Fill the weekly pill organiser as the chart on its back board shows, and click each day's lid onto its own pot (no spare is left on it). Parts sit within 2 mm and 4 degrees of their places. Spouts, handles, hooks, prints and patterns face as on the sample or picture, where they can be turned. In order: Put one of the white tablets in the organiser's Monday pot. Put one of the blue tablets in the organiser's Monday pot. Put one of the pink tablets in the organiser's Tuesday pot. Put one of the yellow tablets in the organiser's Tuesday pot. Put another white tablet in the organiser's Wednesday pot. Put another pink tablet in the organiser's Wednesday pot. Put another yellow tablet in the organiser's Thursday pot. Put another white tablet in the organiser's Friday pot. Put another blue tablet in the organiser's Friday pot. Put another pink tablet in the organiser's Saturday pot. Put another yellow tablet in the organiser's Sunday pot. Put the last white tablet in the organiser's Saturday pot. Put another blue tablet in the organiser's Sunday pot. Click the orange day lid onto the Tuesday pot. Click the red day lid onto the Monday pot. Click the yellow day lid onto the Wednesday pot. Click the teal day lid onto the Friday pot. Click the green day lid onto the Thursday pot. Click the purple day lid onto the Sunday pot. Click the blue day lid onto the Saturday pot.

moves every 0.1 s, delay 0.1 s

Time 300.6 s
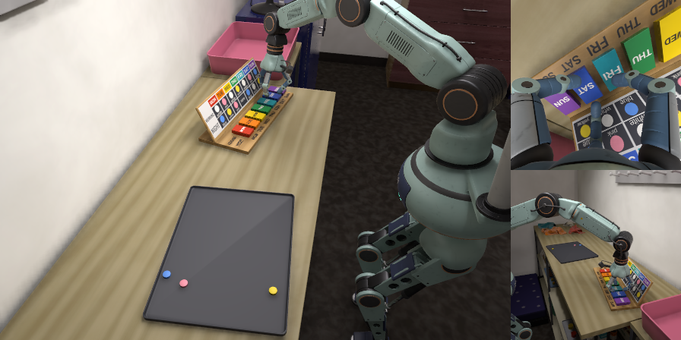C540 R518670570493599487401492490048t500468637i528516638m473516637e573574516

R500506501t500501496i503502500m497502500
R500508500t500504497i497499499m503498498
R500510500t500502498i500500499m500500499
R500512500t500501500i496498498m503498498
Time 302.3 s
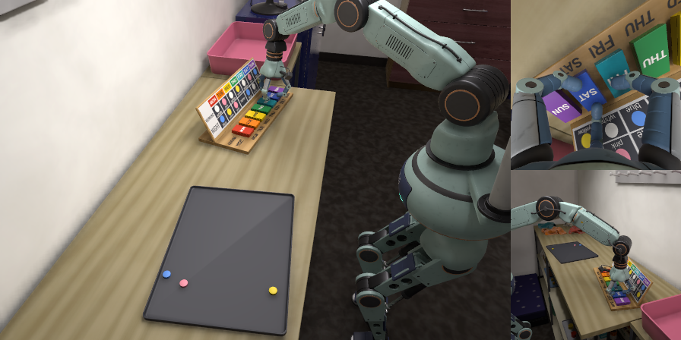C540 R518675570495599489401494490044t500470632i527516633m476515632e572577517

R503480498t500494505i504502504m487504507
R508473494500500500500t500495505i510505512m488509509
R512467490502500499500t500482507i518510512m488511507
R517465485503500498500t500484506i514508509m493508504
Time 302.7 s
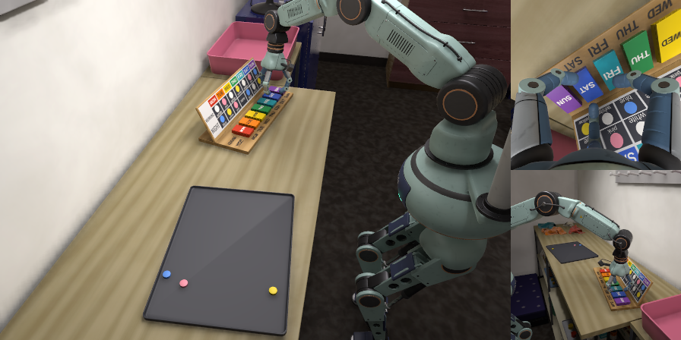C540 R519666569494599487401493490062t500463641i532519638m460519643e574571515

R522465481504500498500m498504501
R525466479504500498500
R526469478504500497500
R524474479504500497500
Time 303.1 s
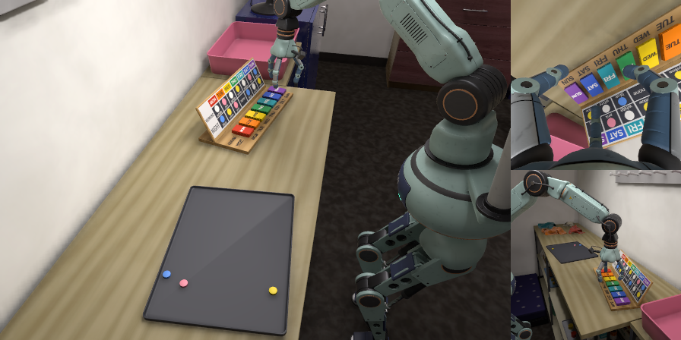C540 R528651561496600493401496490090t500447647i546526647m454527647e581551505

R522480482504500498500
R516486487503500498500
R511491491
R505496495500500499500
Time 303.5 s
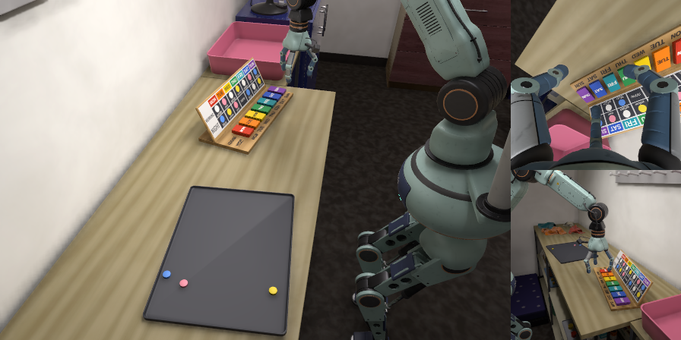C540 R537642554499600500401499490090t500447647i546527647m454527647e587538495

hold
hold
hold
hold
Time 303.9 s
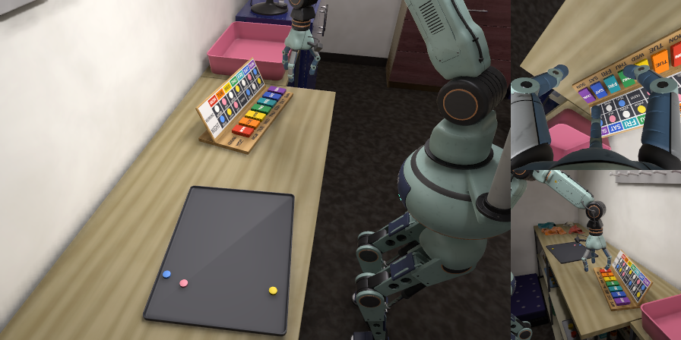C540 R539641552500600500401500490090t500447647i546527647m454527647e588537494

hold
hold
hold
hold
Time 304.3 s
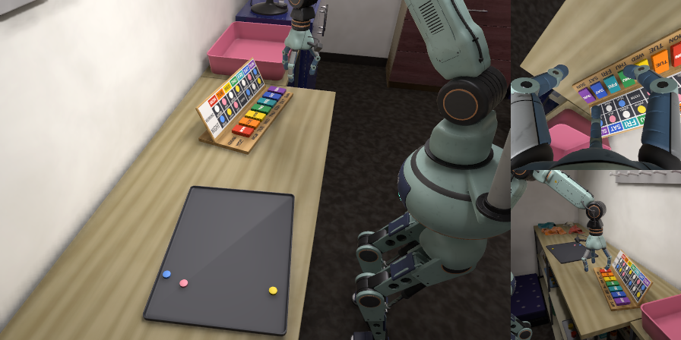C540 R539641552500600500401500490090t500447647i546527647m454527647e588537494

hold
hold
hold
hold
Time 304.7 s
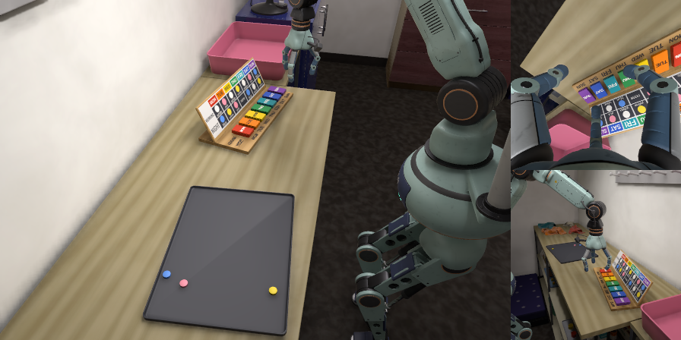C540 R539641552500600500401500490090t500447647i546527647m454527647e588537494

done
